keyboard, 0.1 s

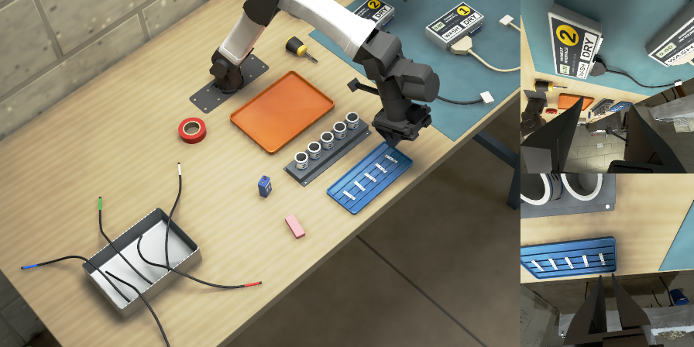R 135 1476 1113, 23 94 -24, 67 2 75, 16. L 160 1409 1484, -17 80 -57, 85 -17 -50, 75. Camera 1538, -8 81 58, 100 10 0

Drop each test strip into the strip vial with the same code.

R> f3
